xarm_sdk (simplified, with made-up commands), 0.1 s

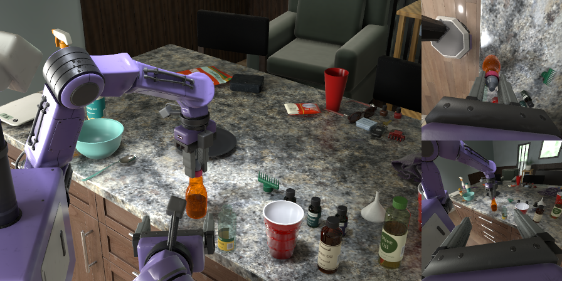R 354 -59 329, 10 97 -22, 99 -9 6, 94. L 400 381 166, 0 0 -100, 77 64 0, 30. Camera 360 -845 918, 6 87 -48, 100 -7 -1
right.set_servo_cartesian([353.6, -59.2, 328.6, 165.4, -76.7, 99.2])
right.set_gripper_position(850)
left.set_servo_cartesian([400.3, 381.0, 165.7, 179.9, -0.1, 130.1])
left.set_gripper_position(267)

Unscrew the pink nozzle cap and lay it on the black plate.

right.set_servo_cartesian([356.0, 7.4, 284.1, 168.4, -76.7, 93.5])
left.set_servo_cartesian([393.1, 373.2, 145.5, 180.1, 0.0, 130.1])
left.set_gripper_position(178)
